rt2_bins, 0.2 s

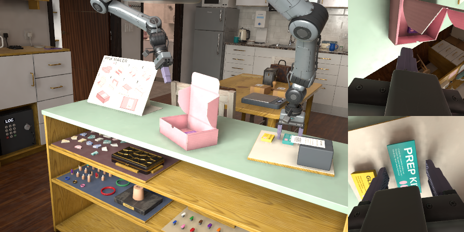R 486 -312 28, 19 9 -98, 39 -92 -1, 72. L 209 176 225, -13 -52 -85, -20 -82 53, 0. Base. Camera -761 -889 509, 66 69 -30, 73 -68 4

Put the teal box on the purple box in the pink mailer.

0 128 128 128 128 128 128 165 128 128 128 128 128 128 255 128 128 128
